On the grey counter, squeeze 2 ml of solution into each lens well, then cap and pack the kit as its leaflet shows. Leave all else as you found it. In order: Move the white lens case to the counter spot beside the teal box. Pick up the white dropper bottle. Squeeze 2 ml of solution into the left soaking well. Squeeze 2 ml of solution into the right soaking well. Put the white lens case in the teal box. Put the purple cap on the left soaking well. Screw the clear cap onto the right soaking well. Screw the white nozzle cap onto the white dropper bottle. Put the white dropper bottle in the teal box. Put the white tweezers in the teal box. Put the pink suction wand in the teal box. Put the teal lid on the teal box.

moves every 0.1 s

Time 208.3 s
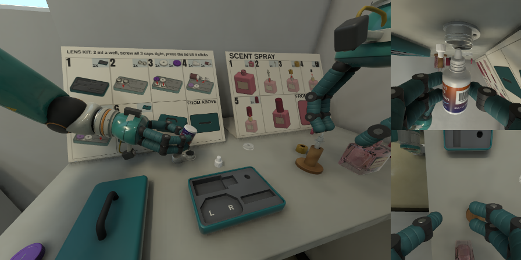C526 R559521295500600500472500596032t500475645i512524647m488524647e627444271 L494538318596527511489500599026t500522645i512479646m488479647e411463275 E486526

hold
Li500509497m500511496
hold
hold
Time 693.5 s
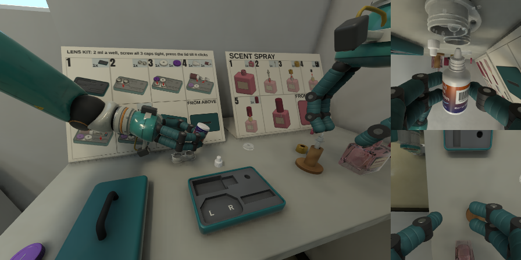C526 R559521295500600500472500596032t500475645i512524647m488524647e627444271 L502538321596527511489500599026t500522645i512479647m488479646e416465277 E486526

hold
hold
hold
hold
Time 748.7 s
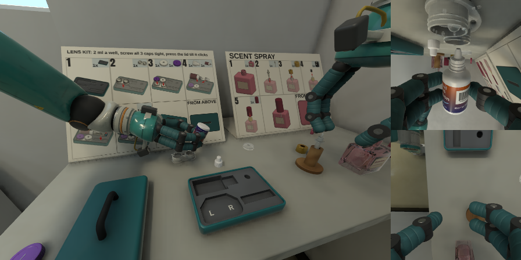C526 R559521295500600500472500596032t500475645i512524647m488524647e627444271 L502538321596527511489500599026t500522645i512479646m488479646e416465277 E486526

hold
hold
hold
hold
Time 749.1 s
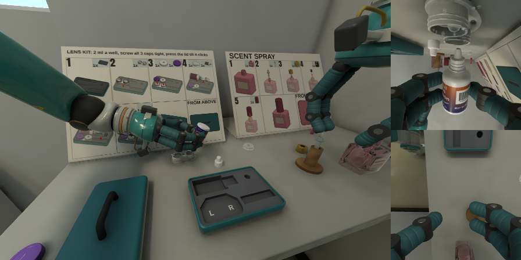C526 R559521295500600500472500596032t500475645i512524647m488524647e627444271 L502538321596527511489500599026t500522645i512479646m488479646e416465277 E486526

hold
hold
Lt500487495m500509497
hold
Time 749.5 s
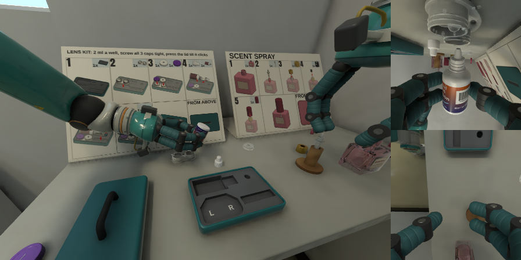C526 R559521295500600500472500596032t500475645i512524647m488524647e627444271 L502538321596527511489500599026t500522645i512479646m488479646e416465277 E486526

hold
hold
hold
hold
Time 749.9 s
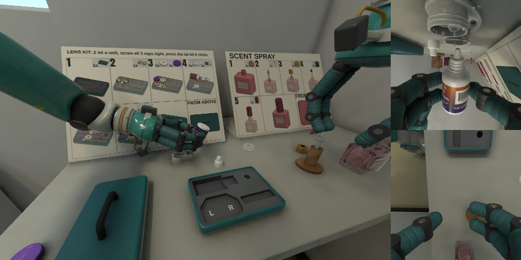C526 R559521295500600500472500596032t500475645i512524647m488524647e627444271 L502538321596527511489500599026t500521645i512479646m488478646e416465277 E486526

hold
hold
hold
hold
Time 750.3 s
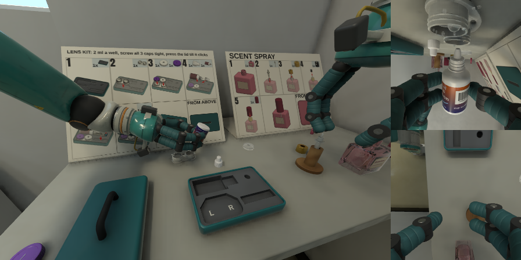C526 R559521295500600500472500596032t500475645i512524647m488524647e627444271 L502538321596527511489500599026t500521645i512479646m488478646e416465277 E486526

hold
hold
hold
hold
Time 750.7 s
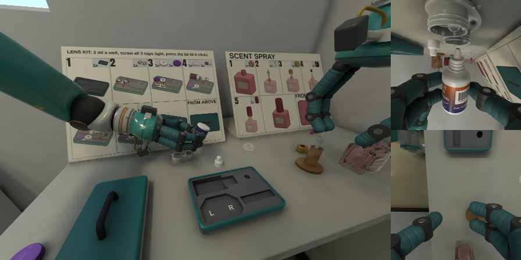C526 R559521295500600500472500596032t500475645i512524647m488524647e627444271 L502538321596527511489500599026t500521645i512479646m488478646e416465277 E486526

hold
hold
hold
hold
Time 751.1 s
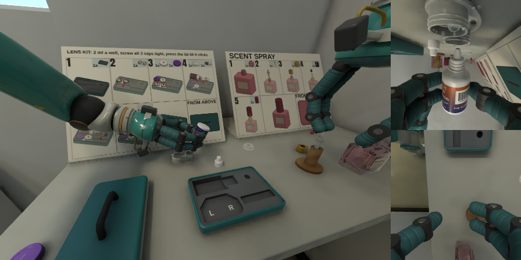C526 R559521295500600500472500596032t500475645i512524647m488524647e627444271 L502538321596527511489500599026t500521645i512479646m488478646e416465277 E486526

hold
hold
hold
hold
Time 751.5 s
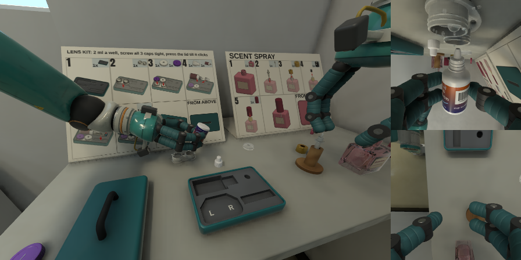C526 R559521295500600500472500596032t500475645i512524647m488524647e627444271 L502538321596527511489500599026t500521645i512479646m488478646e416465277 E486526

hold
hold
hold
hold
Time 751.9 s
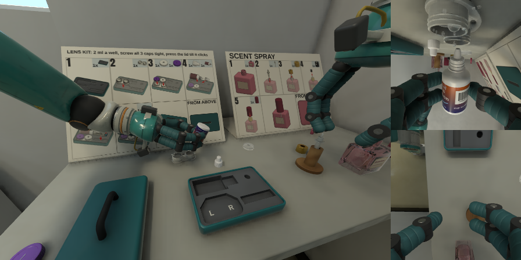C526 R559521295500600500472500596032t500475645i512524647m488524647e627444271 L502538321596527511489500599026t500521645i512479646m488478646e416465277 E486526

hold
hold
hold
hold
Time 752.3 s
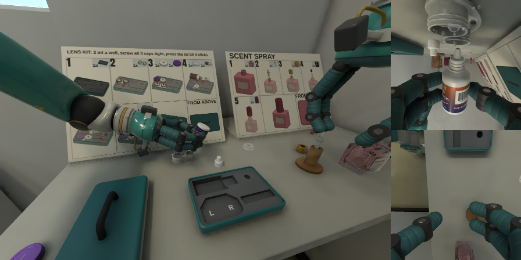C526 R559521295500600500472500596032t500475645i512524647m488524647e627444271 L502538321596527511489500599026t500521645i512479646m488478646e416465277 E486526

hold
hold
hold
hold
